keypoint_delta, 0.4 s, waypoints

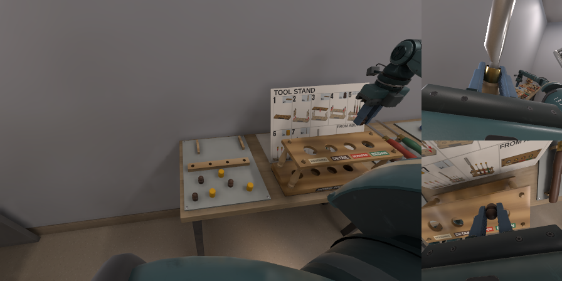R 505 340 479, -1 100 1, 99 1 15, 20. L -439 19 50, 55 -32 77, 81 -1 -59, 26. Base. Head -25 42. Camera 525, 0 67 74, 100 0 0

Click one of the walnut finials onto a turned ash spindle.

R567518510522501504483500498 L501499500478500516520500485 B500500500
